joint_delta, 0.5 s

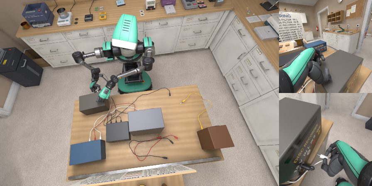R joints 132 85 -97 130 70 -96 138, 510 -335 29, 43 31 -85, 12 -95 -29, 1, tips 18 35 106, 18 57 109, 7 46 62, -11 44 56, -22 42 50. L joints 124 -5 -86 60 71 -39 71, 645 -281 162, 10 -64 -76, -91 25 -33, 17, tips 17 -24 106, 17 -69 108, 6 -43 74, -10 -40 66, -22 -39 60. Torso joints 100. Base. Camera 1083 74 1110, -43 -1 -90, 10 99 -5

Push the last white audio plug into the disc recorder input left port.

R500500500500500500500499t501512493i503487492m500500499r500500500l500500500 L494506496511488503511499t500500500i500500499m500500500r500500500l500500500
